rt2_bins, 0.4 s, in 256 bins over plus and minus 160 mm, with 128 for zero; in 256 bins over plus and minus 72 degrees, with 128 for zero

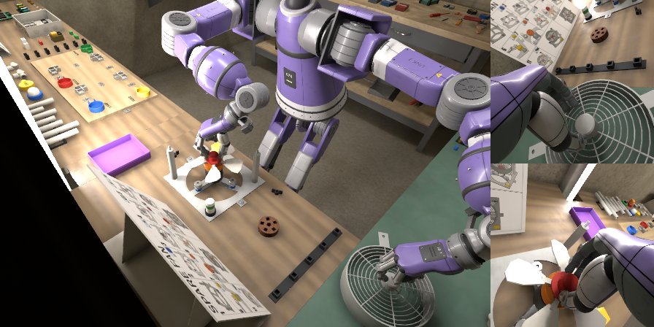R 422 43 113, -1 1 -100, 61 -79 -1, 26, tips 16 27 123, 23 68 125, 6 68 124, -10 40 65. L 365 596 102, 0 0 -100, -64 77 0, 43, tips 15 -18 125, 23 -75 125, 6 -76 125, -10 -40 66. Base. Camera 841 566 727, -52 -49 -70, -72 70 4

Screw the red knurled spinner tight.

0 128 128 128 129 127 188 251 129 138 124 127 122 126 127 122 126 128 128 127 128 128 128 128 128 128 143 128 128 128 128 128 128 128 128 128 128 128 128 128 128 128
